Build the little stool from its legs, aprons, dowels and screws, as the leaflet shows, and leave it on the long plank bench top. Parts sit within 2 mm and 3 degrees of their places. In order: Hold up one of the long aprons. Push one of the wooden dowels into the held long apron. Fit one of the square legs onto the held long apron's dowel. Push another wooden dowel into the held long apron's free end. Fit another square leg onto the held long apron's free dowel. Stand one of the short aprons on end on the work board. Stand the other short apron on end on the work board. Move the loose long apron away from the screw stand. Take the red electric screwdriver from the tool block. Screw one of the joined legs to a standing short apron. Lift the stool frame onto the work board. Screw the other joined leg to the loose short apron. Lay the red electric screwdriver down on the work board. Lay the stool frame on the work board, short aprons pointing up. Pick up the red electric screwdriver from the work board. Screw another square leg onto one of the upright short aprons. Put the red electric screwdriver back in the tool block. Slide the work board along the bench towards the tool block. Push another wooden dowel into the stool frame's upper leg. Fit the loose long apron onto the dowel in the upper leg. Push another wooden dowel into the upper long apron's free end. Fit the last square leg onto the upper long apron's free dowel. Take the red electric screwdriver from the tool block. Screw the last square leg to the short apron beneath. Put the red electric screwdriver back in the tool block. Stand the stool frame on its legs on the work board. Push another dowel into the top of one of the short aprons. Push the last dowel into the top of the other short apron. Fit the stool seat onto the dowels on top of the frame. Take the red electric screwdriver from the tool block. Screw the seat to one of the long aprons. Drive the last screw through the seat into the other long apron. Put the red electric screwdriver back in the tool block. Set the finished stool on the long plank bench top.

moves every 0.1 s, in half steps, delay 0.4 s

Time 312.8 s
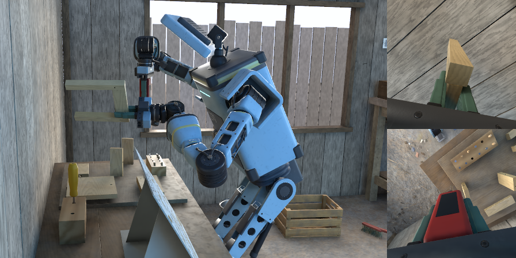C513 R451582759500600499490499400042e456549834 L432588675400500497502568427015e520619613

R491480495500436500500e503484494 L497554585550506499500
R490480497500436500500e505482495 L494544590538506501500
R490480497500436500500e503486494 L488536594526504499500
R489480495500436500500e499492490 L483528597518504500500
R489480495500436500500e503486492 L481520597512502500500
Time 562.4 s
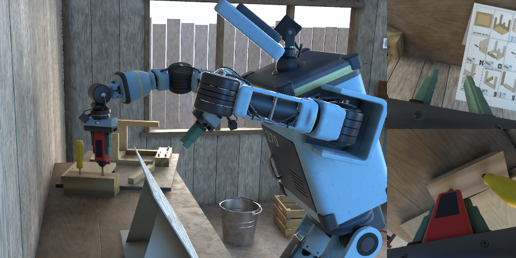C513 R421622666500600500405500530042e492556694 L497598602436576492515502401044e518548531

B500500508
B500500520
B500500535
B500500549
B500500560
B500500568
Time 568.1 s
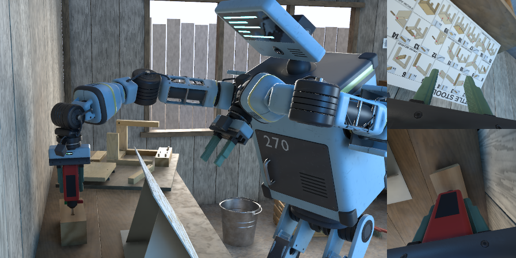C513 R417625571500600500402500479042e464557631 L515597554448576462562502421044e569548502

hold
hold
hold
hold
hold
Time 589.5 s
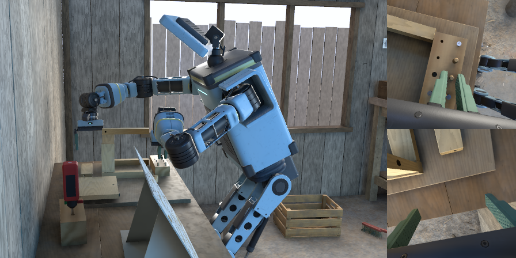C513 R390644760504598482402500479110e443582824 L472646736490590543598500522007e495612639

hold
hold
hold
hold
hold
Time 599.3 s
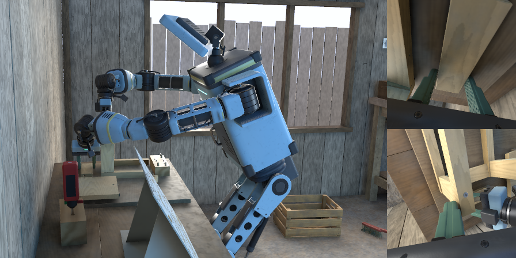C513 R409620749505594465514465407000e445576835 L394657728491590543402501478044e472599681

L502442500
L504414499
L506400499500502500500e492456473
L510386499500504500500e492446473
L518380498500504500500
L532380496500504500500
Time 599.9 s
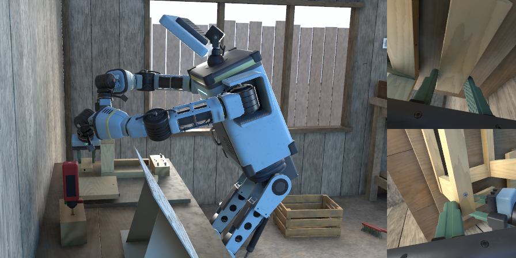C513 R409620749505594465514465407000e445576835 L394646728491590543402500478044e472596677

L546392496500506498500
L566442493500506498500
L584498491e527528428
L571536491500504498500e528540438
L544548494e522536465
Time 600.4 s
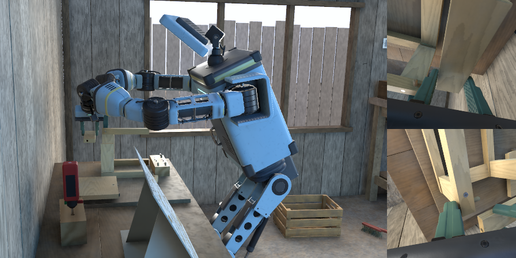C513 R409620749505594465514465407000e445576835 L401615727492590543402500482044e471584668

L520538499
L506516499
L502506500
L500502500
hold
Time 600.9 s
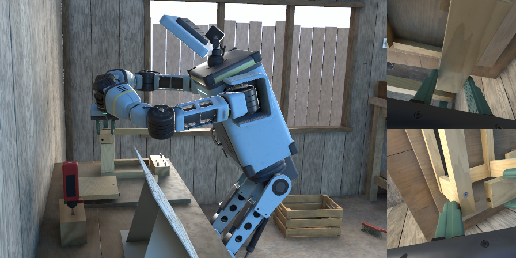C513 R409620749504594465514465407000e445576835 L415620725494590543401500484044e476591656

L499500504500502500500
R500502500 L499500510
L502500514
L502500514500502498500
R500500498 L500500516
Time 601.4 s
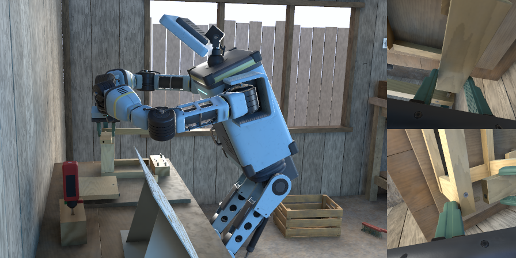C513 R409620749505594465514465407000e445576835 L415621725494590543401501485044e477592655

R501500496498500500500 L497498521
R503500490496500501500 L495498527504500501500
R503498479494500499500 L495498537508502501500
R508498467492498497500 L494500549510502503500
R511498458488496498500 L495500557512504502500
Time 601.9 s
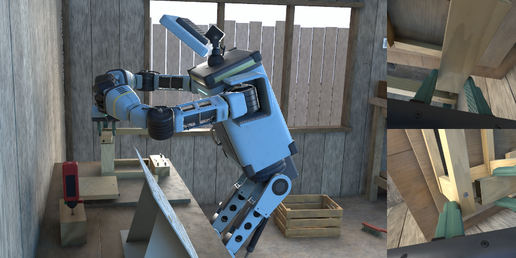C513 R409621749504594465514465407000e445576835 L415621729495590543401502486044e476592658

R514498456 L497498557
L501500534508502503500
R508498483496498501500 L505502520506502503500
R506498499502498502500 L506502501500502502500
R505498505 L506502497498502500500
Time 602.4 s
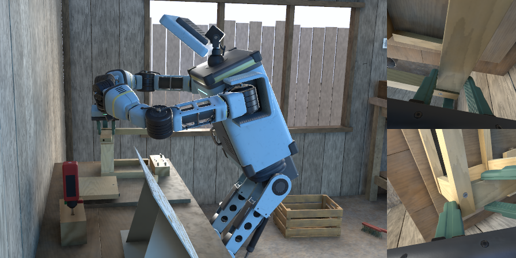C513 R409621748505593464513463408000e445577835 L414621733496590544401502486044e474592662

hold
L501502496496500501500
hold
hold
L500502498
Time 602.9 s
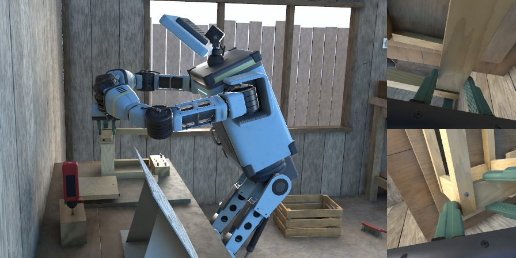C513 R409620749504594466515465407000e445576835 L415620733495590544401502486044e474592662

L500502498498500500521
hold
hold
hold
L500494498
L502474488
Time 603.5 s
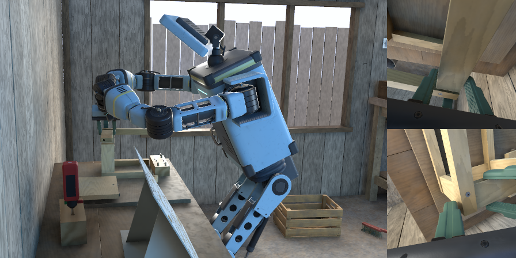C513 R409620749504593465514464408000e445576835 L415621733495590544401502486054e474592662

L508454481498504502460
R500500500 L520448483497514508460e503470475
L535454491494524517460e506476471
L555470503489536524473
L569484515486548530500
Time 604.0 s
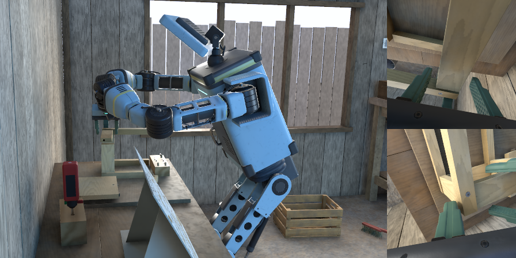C513 R409620749504593465514464408000e445576835 L415619732495590543401501486065e474591661

L575496520484552532500
L573500521482552531500
L573502521482552531500
L575500520482552529500
L575500518479552527500e499484496
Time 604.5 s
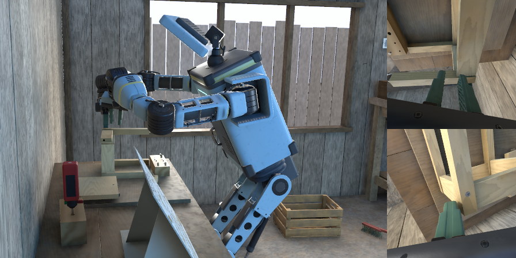C513 R409620749504593465514464408000e445576835 L426608731489592538402483513022e476587654

L573502519477554527500e496478503
L569508519477554527500
L565516518475552525500
L554528515475552524500
L546540512473552522500
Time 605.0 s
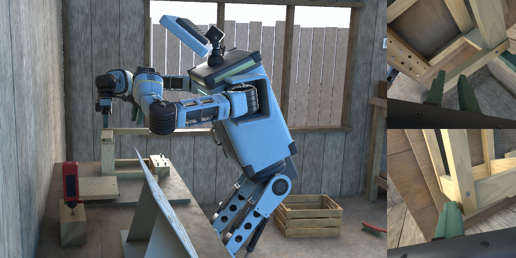C513 R409620749504593465514464408000e445576835 L446608737479593530428465560022e478585651

L538554509470552520500
L531562506470552520500
L525570505470550520500e492506519
L521570505472548520500e492504519
L517558504476540515500
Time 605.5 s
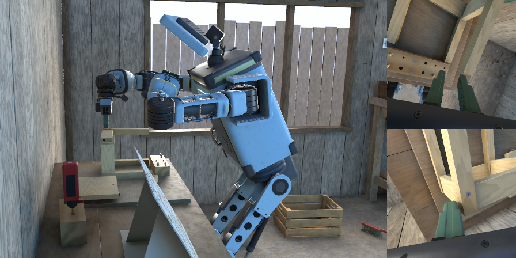C513 R409620749504593465514465408000e445576835 L462614741469593521476471592022e476582655

L514542502481530511500
L506522501491516507500
L502508502498506502500
hold
hold
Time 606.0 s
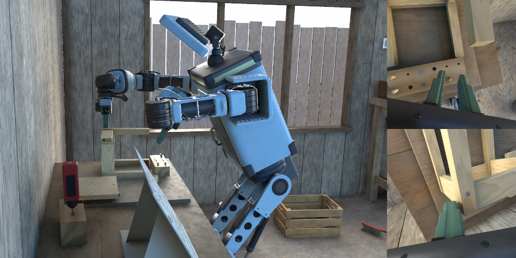C513 R409620749504593465514465408000e445576835 L469631742460591513523496597022e474584660

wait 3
L500498500
hold
hold
L500504502
L501524506
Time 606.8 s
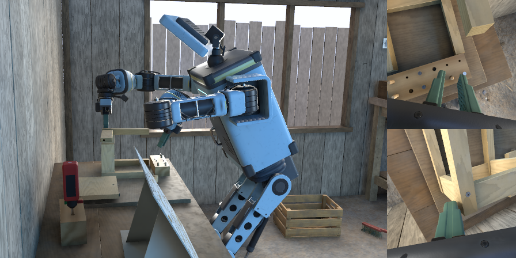C513 R409620749504593465514465408000e445576835 L470634743458590512530501595022e473585661

L503546508502500500500
L503554506
L502550502
L500530500
L500510500
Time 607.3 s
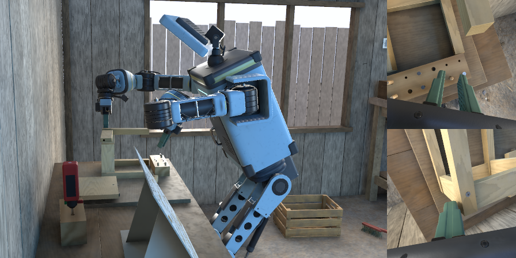C513 R409620749504593465514465408000e445576835 L470636743458590512530501595022e473586662

hold
L500500500500500500478
L500500500
hold
hold
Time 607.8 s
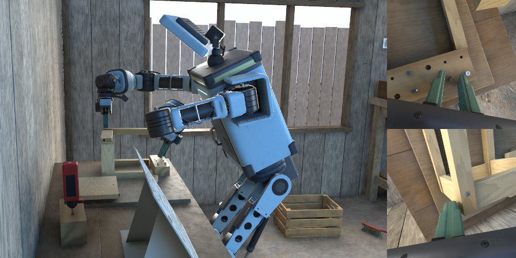C513 R409620749504593465514465408000e445576835 L470646744458590513530500595022e474593662

hold
hold
L500472500e494476501
L498440498502498500500e493460495
L493418491513488494500e503460473
L484408484527476488500
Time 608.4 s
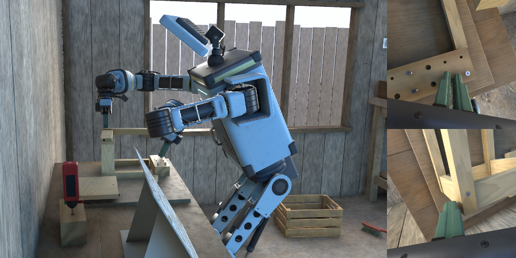C513 R409620749504593465514465408000e445576835 L470646744458590513530500595006e474593662

L477408479536466485500
L473412475542462482500
L468418472546460480500
L464424469546458480500e543498432
L461434465543460478500
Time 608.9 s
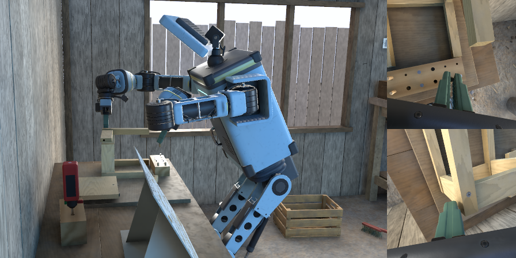C513 R409621749504593465514464408000e445577836 L468627742461590520518486597006e475585656

L456446459543462474500
L447466453543462472500
L440480445542462470500
L438490440540464466500
L435494436540466464500
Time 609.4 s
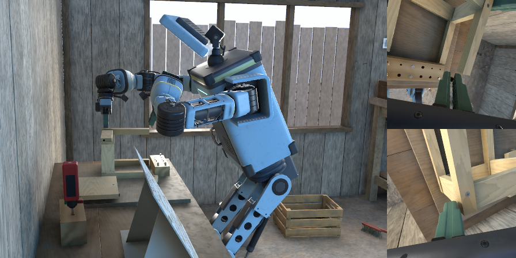C513 R409620749504593465514464408000e445576836 L457606732467583545472446579006e488585635

L433496436539468462500
L435498436537470461500
L437504438537470459500
L440514441537472457500
L445528447534474453500
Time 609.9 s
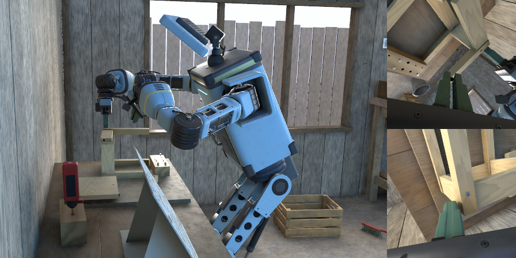C513 R409620749504593465514464408000e445576836 L442603717473573563435438545006e499592627

L449542452532476451500
L454554456532478451500
L459560461530480454500
L468556468525484460500
L477544477518488469500
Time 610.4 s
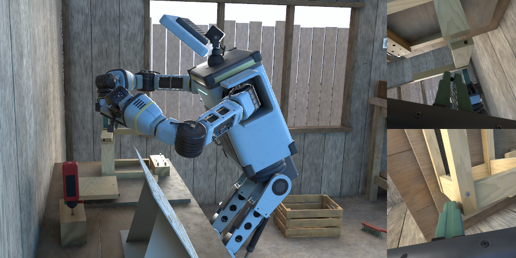C513 R409620749504593465514465408000e445576836 L426607701482558579407463506006e502598626

L488522487510492483500
L496508497
hold
hold
R500500498502500500500 L500500516e500496498
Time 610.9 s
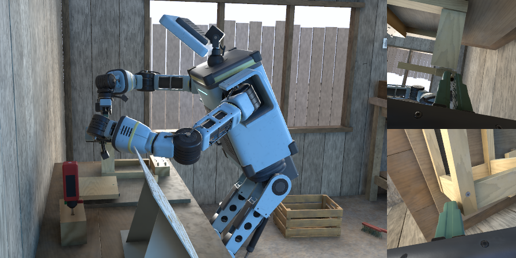C513 R409620749504594465514465408000e445576835 L417620692488544589401499487006e500606631

R501500494502502502500 L502500528500498500500
R501500496502502502500 L501502526
L500504516
L500504512
R500500498 L498502512500498500500
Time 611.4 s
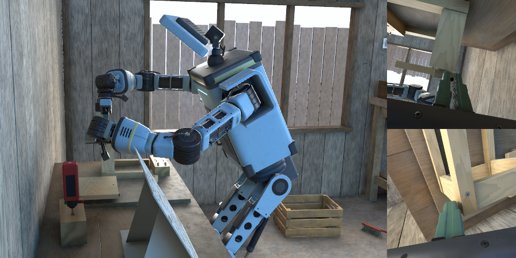C513 R409620749504594466514465407000e445576835 L417621694488544589401500486006e499606632

R501500494498500500500 L496500517
R501498490496500499500 L497500523502500502500
R504498483494500499500 L496498531
R505498477 L497498535504502501500
R505498475494498499500 L498498531
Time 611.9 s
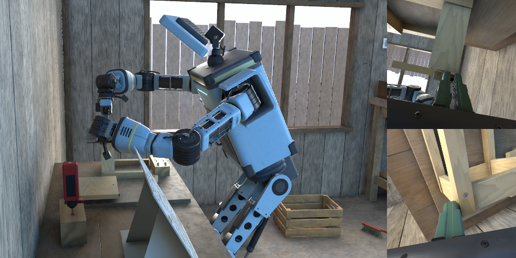C513 R409620748503594466514466407000e445576835 L417621699486544589401501485006e499607632

R505498479 L499498524
R505498489496498501500 L502500514502502500500
R504498499500498502500 L504500503
R502498502 L504500499500500500500
hold
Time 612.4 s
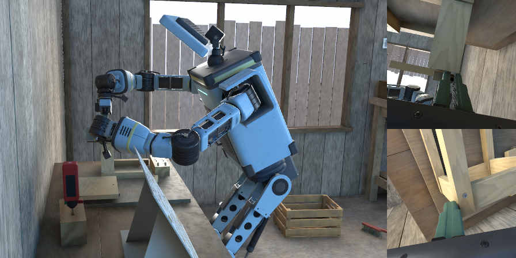C513 R409620748504594465513465407000e444576834 L416621701486543589401500484006e498607633

hold
hold
L500500500500500500514
hold
hold
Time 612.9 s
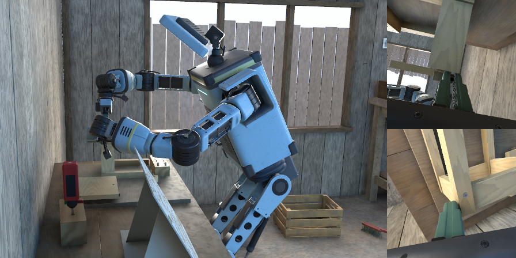C513 R409620748503594466514466407000e445576835 L417621701486543589401500485006e499607633

hold
L502500488
L505500465
R500500500502500500500 L521506447492502499528
L547518443478506501500
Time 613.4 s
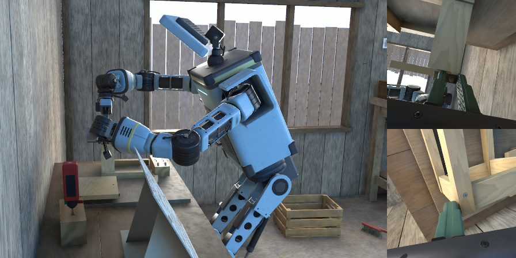C513 R409620748503594466514465407000e445576835 L417621701486543589401500484020e499607633

L572528446464510501500
R502500500 L592538447450512501500e557460444
L604542448443514499500
L610542445441516498500
L610542445441518498500
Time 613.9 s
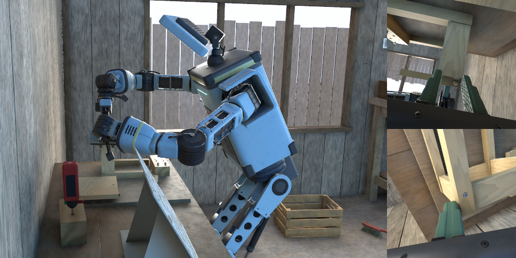C513 R409620748503594466514466407000e445576834 L424624690488553584401498487041e503606628

L604538446443518497500
L592534451449516495500
L573526460461514495500
L547516474475510497500
L519506489488504498500
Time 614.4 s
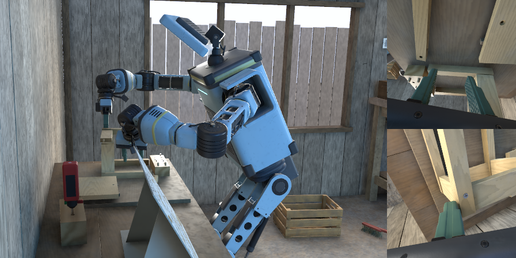C513 R410620748504594466514466407000e445576834 L452634676498588548400496503048e519596615

L504502497
hold
L500500500
R500500500 L500500500
L501514496502496500500
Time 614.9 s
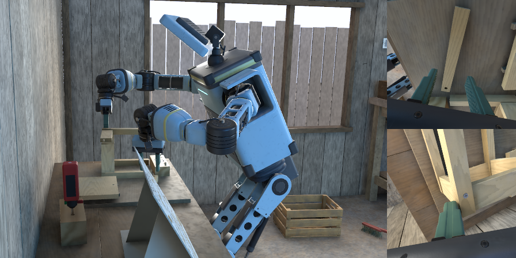C513 R410620748503594466514466407000e445576834 L465639669503597524401501512048e527592611

L503534492502492498500
L503546490
L501548494500496500500
L502544498
L500538500500498500500
L500524500
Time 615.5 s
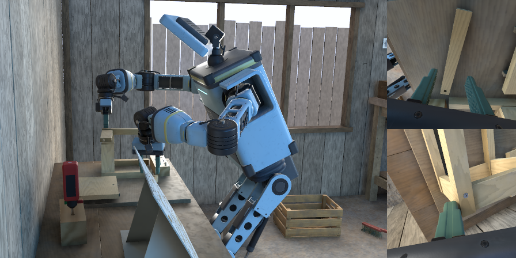C513 R409620748503594466514466407000e445576834 L466642668504597525400501509048e528593611

hold
hold
L500500500500500500464
hold
hold
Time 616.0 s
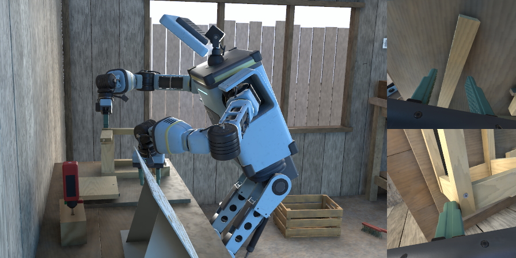C513 R409620748503594466514466407000e445576834 L466653667504597525400502507048e529596612

hold
hold
hold
hold
hold
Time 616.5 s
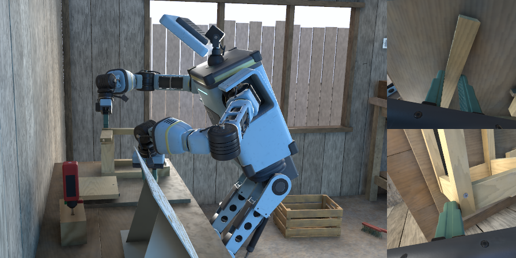C513 R409620748503594466514466407000e445576834 L466653667504597525400502507023e529596612

L500472500500502502500e501482494
L500448500503504506500
L500452502513516520500
L503472506523528535500
L505490505526532543500
L505500505526532545500
L503504506525532549500
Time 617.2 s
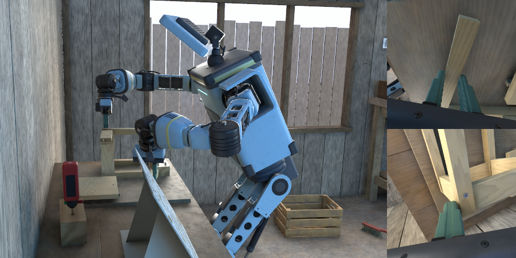C513 R409620748503594466514466407000e445576834 L466646667500596526401498510023e529594611

L505504505521532552500
L504502503519528552500
L504502503519526550500
L503506504514522543500
L502512502509516535500
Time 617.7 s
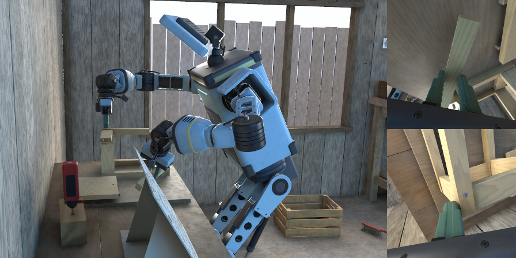C513 R409620748503594466514466407000e445576834 L467645669472580553421450534023e551587606

L502518500505510524500
L502524500504506512500
L500526500
L500526502
L500516502
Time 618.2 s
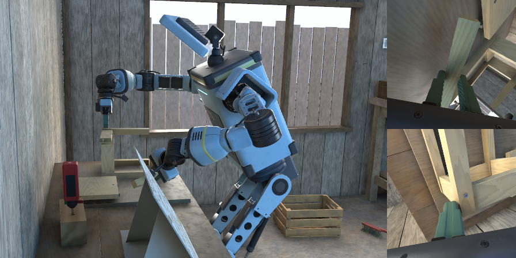C513 R409620748503594466514466407000e445576834 L468647669457561567450422538023e558584606

L500506500
hold
hold
L500498500500500500510
L500496500500500500506
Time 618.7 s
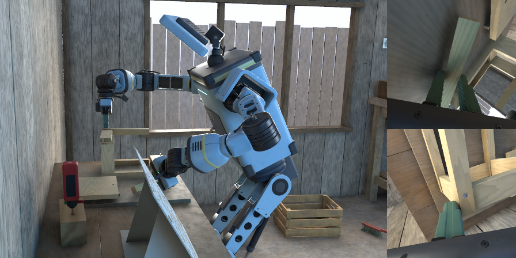C513 R409620748503594466514466407000e445576834 L468652669456560567452421538023e557586606

hold
hold
hold
hold
L505494493
L509488489
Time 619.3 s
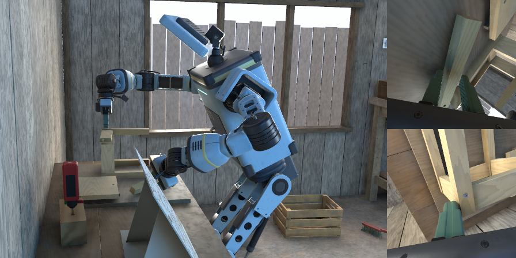C513 R409620748503594466514466407000e445576834 L468652669456560567452421538029e557586606

L510486485
L510484485
L510474485
L510462485
L512456484
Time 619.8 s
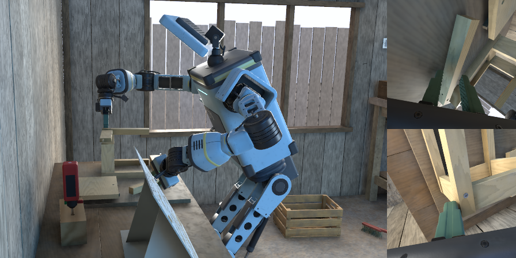C513 R409620748503594466514466407000e445576834 L469651668456560567452421538029e558585606

L510458487
L505474491
hold
L500500500
hold
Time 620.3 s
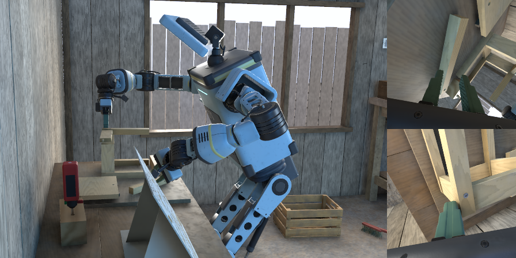C513 R409620748503594466514466407000e445576834 L472643664456560567452421538029e563577606

L500500502500500498515
L497500508492502489500
L490500515483502478500
L484500518475502467500
L483502520471502462500
L483506520466500458500e408562506
